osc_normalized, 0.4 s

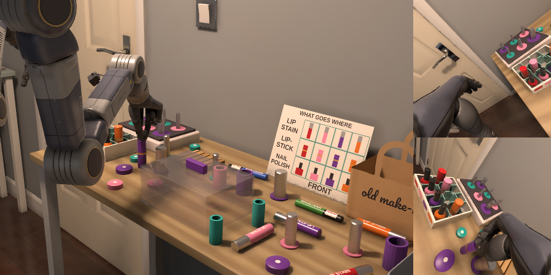R 454 -6 95, 1 1 -100, 86 51 1, 0, tips 15 43 123, 23 50 125, 5 50 124, -10 40 59, -21 40 53. L 380 378 192, 0 0 -100, -100 0 0, 96, tips 15 12 123, 21 -106 124, 4 -106 125, -13 -107 122, -28 -104 102. Base. Camera -341 -1016 539, 68 65 -33, 70 -72 2

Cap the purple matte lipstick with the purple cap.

[0.011, -0.003, 0.097, 0.000, 0.000, 0.000, 0.97, -0.003, -0.126, 0.032, 0.014, 0.103, 0.020, 0.007, 0.104, 0.021, 0.000, -0.001, 0.027, 0.004, -0.007, 0.024, 0.009, 0.001, -0.004, 0.000, 0.000, 0.000, -1.00, 0.000, 0.000, 0.000, 0.000, 0.000, 0.000, 0.000, 0.000, 0.000, 0.000, 0.000, 0.000, 0.000, 0.000, 0.000, 0.000, 0.000, 0.000]
